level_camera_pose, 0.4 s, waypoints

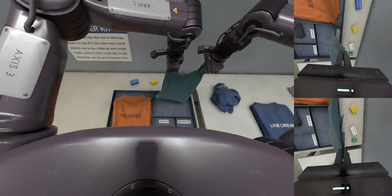R 294 415 376, -7 98 21, 2 -21 98, 5. L 121 416 379, 5 98 21, 0 -21 98, 3. Base. Head 0 63. Camera 782, 0 89 45, 100 0 0
R574604344493598521502479598005 L530604345505598521500479598003 B500500500 E500500

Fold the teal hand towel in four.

R574602344494598520503480598004 L530602345504598520501480598000
